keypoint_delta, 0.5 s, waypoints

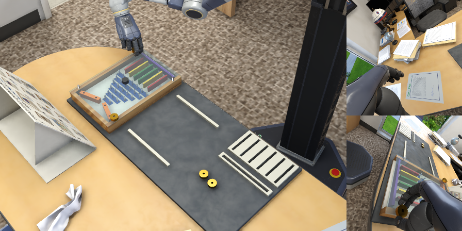R -186 1119 1296, 0 100 1, 43 0 -90, 22, tips 16 27 124, 24 64 126, 6 65 126, -10 40 66, -21 39 60. L 496 776 639, 0 100 0, 58 0 82, 96, tips 15 12 123, 21 -106 124, 4 -106 125, -13 -107 122, -28 -104 102. Base. Camera 1189, -3 76 65, 100 4 0

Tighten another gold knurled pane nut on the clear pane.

R500500501508500484491500514t500512497i498492497m500491496r500500495l501501495 L500500500500500500501500500 B500500500
